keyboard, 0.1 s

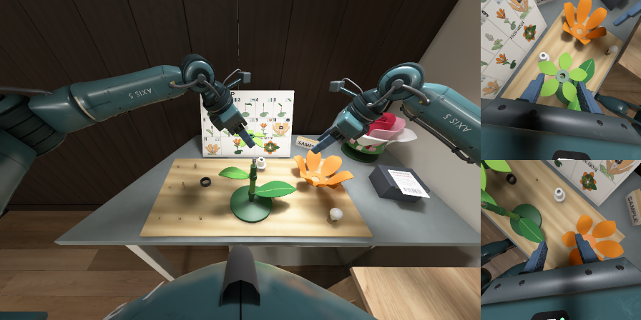R 234 281 384, -36 90 26, 58 0 82, 55. L 15 263 396, 49 85 20, 36 1 -93, 62. Base. Head 0 42. Camera 512, 0 67 74, 100 0 0

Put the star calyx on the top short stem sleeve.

R> d12 w3 e1 L> d10 r1 s13 x5
